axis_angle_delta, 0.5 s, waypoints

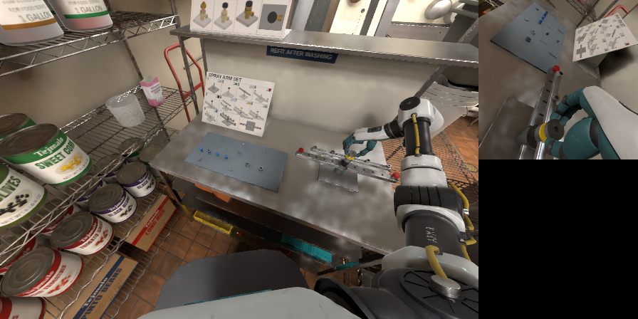R 472 -553 1030, 0 -1 -100, 65 76 0, 24, tips 16 27 124, 24 66 125, 6 66 125, -10 43 56, -22 42 50. Base. Camera 71 -16 1525, 65 -8 -76, -13 -99 0

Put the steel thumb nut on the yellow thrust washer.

position: -0.2 -0.1 0.0; rotation: 0.00 0.01 -1.00 35.6; gripper: 0.9; thumb: 0.1 1.4 -0.3; index: -0.1 -0.8 -0.2; middle: 0.0 -0.7 -0.2; ring: 0.0 -0.1 0.0; little: 0.1 0.0 0.1
